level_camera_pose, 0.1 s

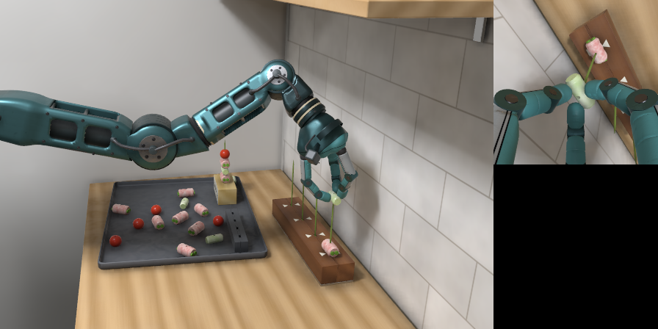R 178 402 941, 30 95 5, -65 17 74, 15, tips 0 -13 151, 16 10 153, -12 7 151. Base. Camera 587, 0 35 94, 100 -1 0
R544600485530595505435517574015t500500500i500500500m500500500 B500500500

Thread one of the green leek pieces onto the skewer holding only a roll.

R544602485530595505435517574000t500504498i488493494m507496496
